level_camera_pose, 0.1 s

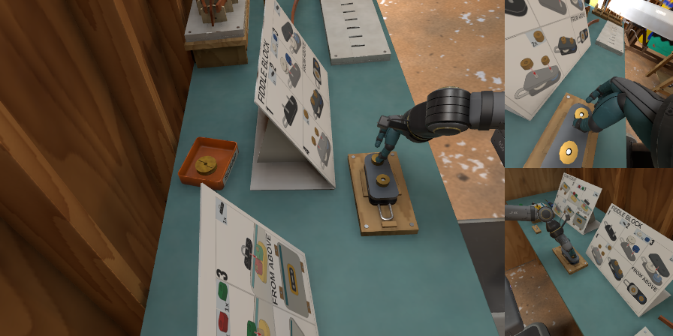R 191 641 571, -39 92 -7, 16 15 98, 24, tips 13 14 105, 12 64 106, 6 37 63. Base. Camera 724, -9 76 65, 99 12 0
R548660393461592493516515598024t500500500i500500500m500500500 B500500500

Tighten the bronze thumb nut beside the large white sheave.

R548660393441579481486513598024
